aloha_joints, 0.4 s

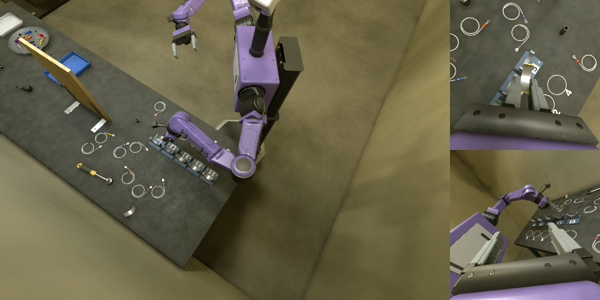R joints 153 63 21 127 40 -61 109, 374 -89 310, -13 99 -11, 90 7 -42, 94. L joints 126 81 49 130 52 72 23, 476 288 126, 45 -8 -89, -18 -98 0, 19. Torso joints 737. Base. Camera 275 757 1132, -9 -37 -93, -100 3 8
[2.198, 1.410, 0.851, 2.272, 0.913, 1.257, 0.394, 0.21, 2.664, 1.091, 0.365, 2.215, 0.706, -1.072, 1.905, 1.00, 0.737, 0.000, 0.000, 0.000]

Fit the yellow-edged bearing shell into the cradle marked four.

[2.230, 1.681, 0.846, 2.253, 1.066, 1.287, -0.244, 0.12, 2.663, 1.091, 0.366, 2.214, 0.706, -1.072, 1.905, 1.00, 0.737, 0.000, 0.000, 0.000]
